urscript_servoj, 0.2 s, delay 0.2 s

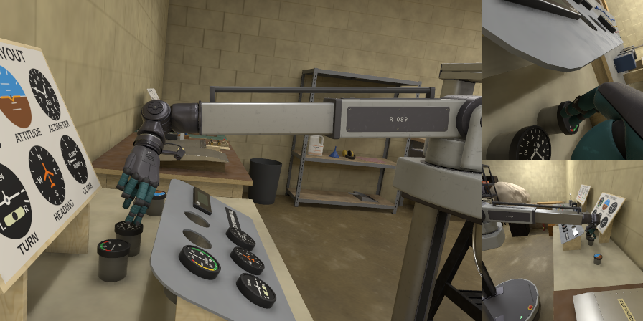R joints 23 84 296 43 -79 -123, 835 -191 96, 40 -2 -92, 7 100 0, 88, tips 15 -4 122, 24 99 121, 7 99 123, -9 31 78, -18 32 70. Torso joints 669. Base. Camera 1009 572 368, -48 -86 -18, -88 47 11
servoj([0.3970, 1.4622, 0.296, 0.7569, -1.3844, -2.1542])
rq_move(15)
set_thumb([0.015, -0.004, 0.122])
set_index([0.024, 0.099, 0.121])
set_middle([0.007, 0.099, 0.123])
set_ring([-0.009, 0.031, 0.078])
set_little([-0.018, 0.032, 0.070])
set_torso([0.669])
set_base([0.000, 0.000, 0.0000])

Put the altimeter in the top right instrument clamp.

servoj([0.3983, 1.4303, 0.297, 0.7615, -1.3622, -2.1774])
rq_move(78)
set_thumb([0.015, 0.009, 0.122])
set_index([0.024, 0.086, 0.123])
set_middle([0.007, 0.087, 0.123])
set_ring([-0.009, 0.031, 0.077])
